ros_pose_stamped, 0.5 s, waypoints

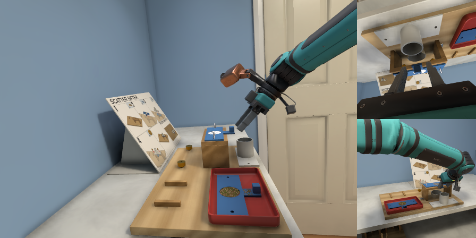R 659 -52 129, 40 54 -74, -80 59 0, 46. Camera 162 400 279, 90 -41 -16, -43 -90 -10
pose: {position: {x: 0.6590, y: -0.0522, z: 0.1291}, orientation: {x: -0.421, y: 0.834, z: 0.161, w: 0.319}}
gripper: {position: 0.0464}

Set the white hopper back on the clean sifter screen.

pose: {position: {x: 0.6287, y: -0.0932, z: 0.1018}, orientation: {x: -0.416, y: 0.833, z: 0.164, w: 0.327}}
gripper: {position: 0.0784}
